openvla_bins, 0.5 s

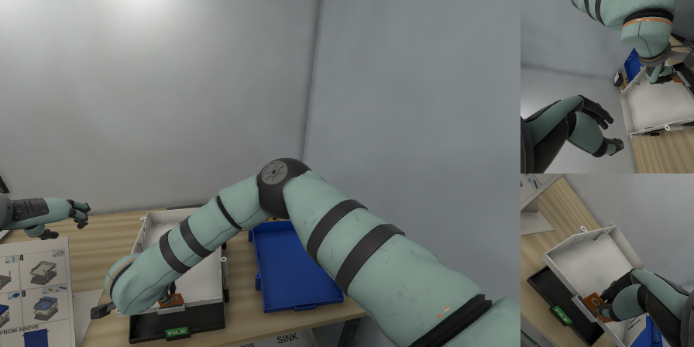R -217 288 549, 8 87 48, -18 -46 87, 0, tips 12 32 105, 18 45 105, 3 45 105. L -359 102 435, -30 51 81, -74 41 -53, 28, tips 12 -19 105, 18 -60 106, 3 -60 105. Base. Head -26 26. Camera 697, 2 -88 -47

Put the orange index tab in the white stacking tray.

125 134 133 128 126 127 2 128 128 128 128 128 128 128 128 128 128 128 128 128 128 128 89 128 128 128 128 128 128 128 128 128 128 128 128 128 128
